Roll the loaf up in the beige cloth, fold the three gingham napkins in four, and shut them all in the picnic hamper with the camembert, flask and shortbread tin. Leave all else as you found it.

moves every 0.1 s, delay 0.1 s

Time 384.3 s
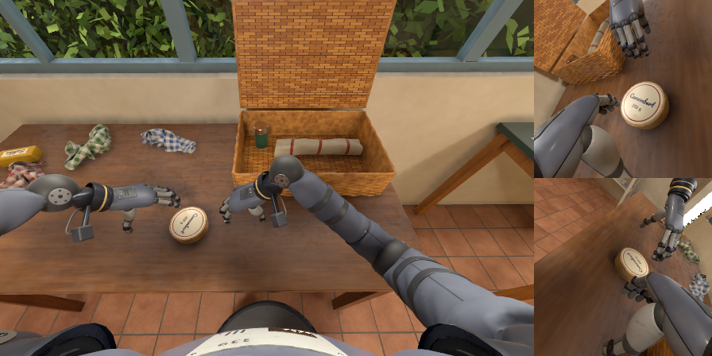C552 R485633316500600500400500499080t515499625i521594626m504594625r487595621l472595607e572618284 L422631316500600500417500444096t515521618i522385619m504385620r488384616l472387596e363555241 E500552

R491503501e498495507 L487503500500518500500
R491504500e496497504 L486502500500517500500
R491503500 L486502500500517500500
R491503501 L486502500500518500500
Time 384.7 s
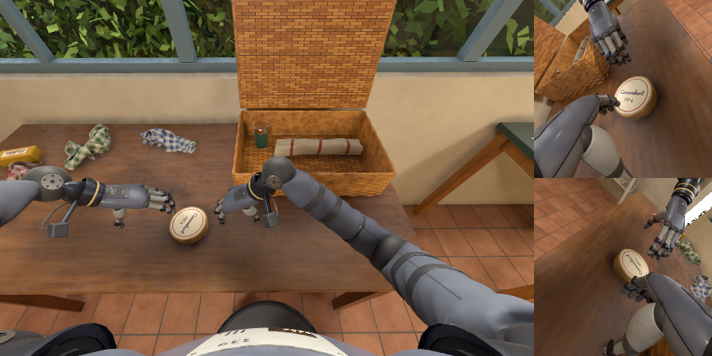C552 R482634316500600500400500499080t515499625i521594626m504594625r487595621l472595607e571616286 L417632316500600500406500465096t515521618i522385619m504385620r488384616l472387596e363558242 E500552

R491503501 L487503499500518500500
R491503501 L488503499499516500500
R492502500 L489502500499514500500
R495501500 L492501500500510501500
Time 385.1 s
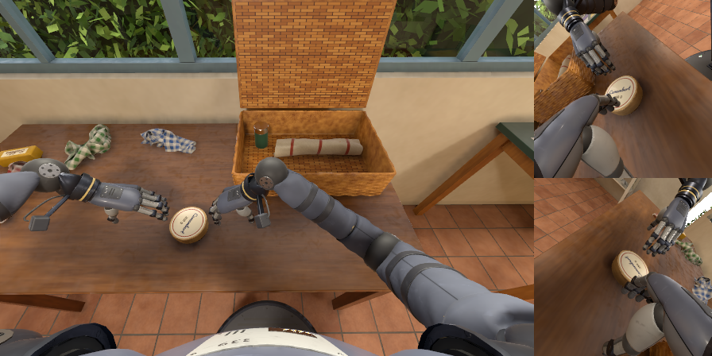C552 R477636316500600500400500499080t515499625i521594626m504594625r487595621l472595607e567616287 L410633316501600500400501492096t515521618i522385619m504385620r488384616l472387596e364564245 E500552

R498501500 L496501500500505501500
hold
hold
L500500500500500500500
hold
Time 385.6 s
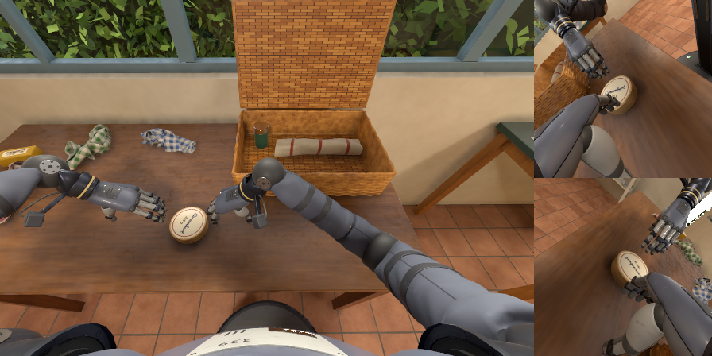C552 R476636317500600500400500499080t515499625i521594626m504594625r487595621l472595607e566616287 L409634316500600500400500499096t515521618i522385619m504385620r488384616l472387596e365566246 E500552

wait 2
Lt500499501i499501501
Lt500497503i499504503m500503502r500502501
Lt500493504i500507504m500506503r500505503l500503502
Lt500492504i500508504m500508504r500507504l500506504
Lm500506503r500507504l499505504
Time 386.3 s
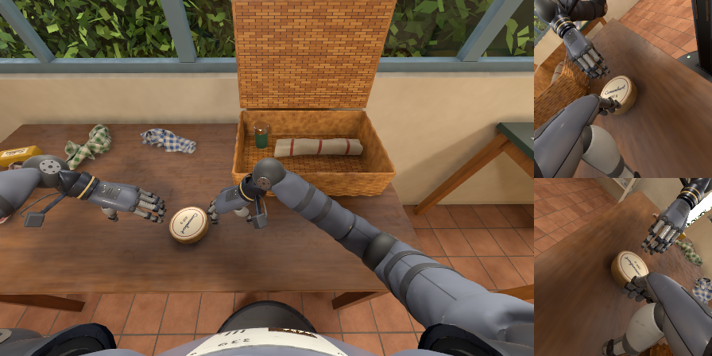C552 R476636317500600500400500499080t515499625i521594626m504594625r487595621l472595607e566616287 L409634316500600500400500499096t515518620i521388622m504388622r488386617l472388597e365567246 E500552

Li500503501
Ll500504503
Ll501503502
hold
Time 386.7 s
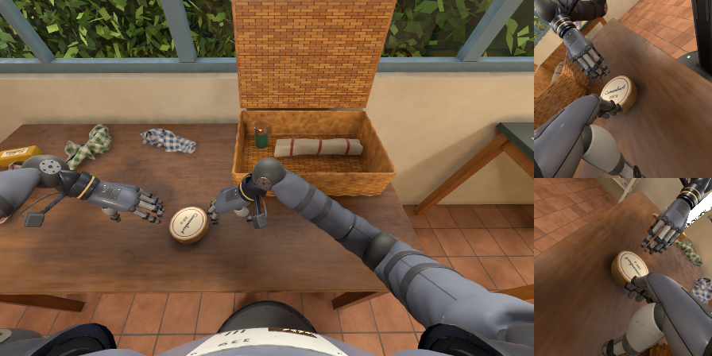C552 R476636317500600500400500499080t515499625i521594626m504594625r487595621l472595607e566616287 L409634316500600500400500499096t515512623i521396625m504393625r488393621l471394601e365566246 E500552

Rt500497500i500503500m500503500r500502500l500502499 Lt500491501i500503500m500505500r500505500l500503502
Li500504500m500506500r500506500l500503502
R499501500m500502500 L501501500t500493501i500502500m500506500r500506500l500503502
R498503500l500502499 L502504500m500506500r500505500l500504502
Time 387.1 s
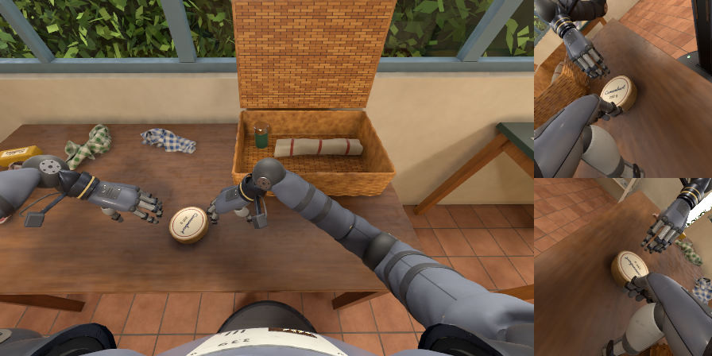C552 R476636317500600500400500499085t515497625i521597625m504597625r487597621l472596607e566616287 L409634316500600500400500499088t515504624i521404627m504399625r488398621l472398604e365566246 E500552

R497504500 L502506500
R497505500 L502507500
R497506500 L503508500t500497500i500492498
R497506500 L503508500t500492501i500495499m500502501
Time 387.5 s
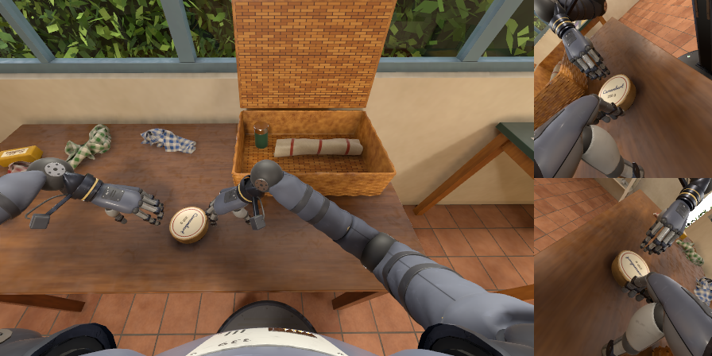C552 R475638317500600500400500499086t515496625i521597625m504597625r487597621l472596607e566617287 L410636316500600500400500499084t515503624i521405627m504403625r488402621l472402606e365568247 E500552

R497505500 L502508500t500501500i500497498m500500501
R498505500 L502508499m500499500
R499505499 L503508499i500502499
R500505499 L502507500
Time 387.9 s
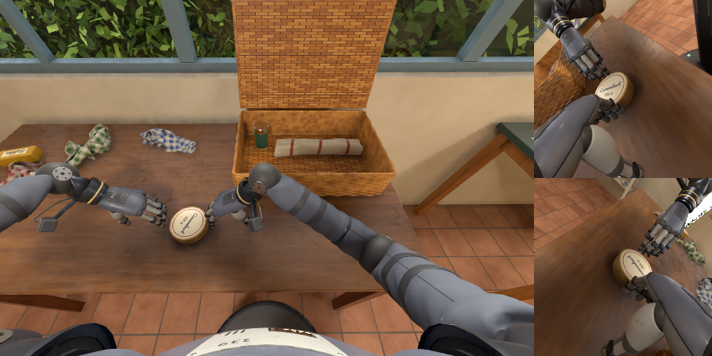C552 R474641317500600500400500499086t515496625i521597625m504597625r487597621l473596607e565617286 L411640316500600500400500499085t515502625i521401625m504403625r488402621l472402606e366570247 E500552

R500506500 L502506500
R500505501 L501506500
R499504500 L501505500
R499503500 L501503500
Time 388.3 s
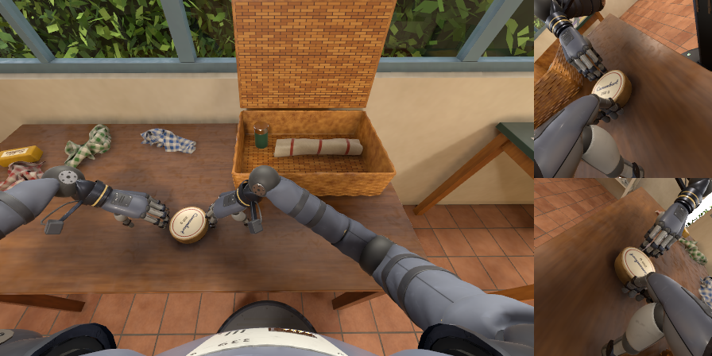C552 R474643317500600500400500499086t515496625i521597625m504597625r487597621l473596607e565618285 L411643316500600500400500499085t515503624i521403625m504403625r488402621l472402606e366572248 E500552

hold
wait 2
R500500499 L501500500
R498500499500500501500 L502500500500500499500
R497500500 L504500500
